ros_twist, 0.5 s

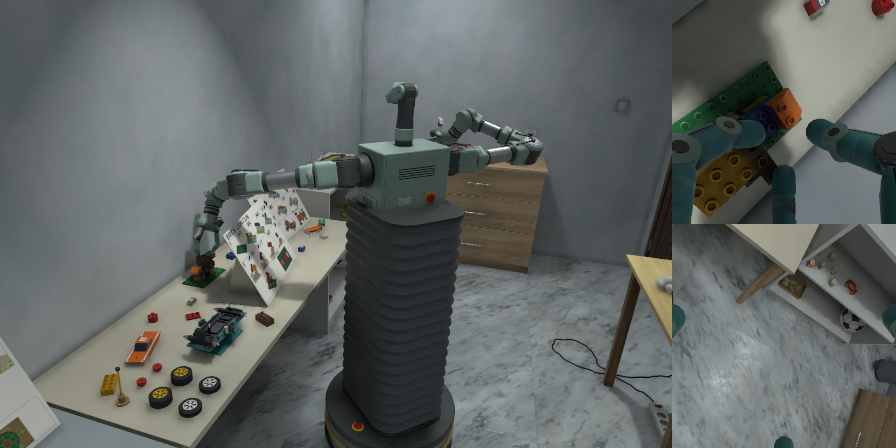R 347 -380 393, 51 30 -81, 70 -69 19, 142, tips 0 -82 147, 71 41 147, -71 41 147. L 398 651 113, -40 40 -83, -58 59 56, 34, tips 0 27 146, 21 -12 145, -21 -12 145. Base. Camera -1334 940 901, 83 -42 -37, -44 -90 2

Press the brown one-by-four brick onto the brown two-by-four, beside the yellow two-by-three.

right_twist: {linear: {x: 0.000, y: 0.000, z: 0.000}, angular: {x: 0.00, y: 0.00, z: 0.00}}
right_gripper: {position: 0.142}
right_thumb: {thumb_x: 0.000, thumb_y: 0.000, thumb_z: 0.000}
right_index: {index_x: 0.000, index_y: 0.000, index_z: 0.000}
right_middle: {middle_x: 0.000, middle_y: 0.000, middle_z: 0.000}
left_twist: {linear: {x: 0.001, y: -0.002, z: 0.000}, angular: {x: 0.00, y: 0.00, z: 0.00}}
left_gripper: {position: 0.041}
left_thumb: {thumb_x: 0.000, thumb_y: 0.007, thumb_z: 0.002}
left_index: {index_x: 0.011, index_y: -0.005, index_z: 0.005}
left_middle: {middle_x: -0.008, middle_y: -0.004, middle_z: 0.004}
cmd_vel: {linear: {x: 0.000, y: 0.000}, angular: {z: 0.000}}
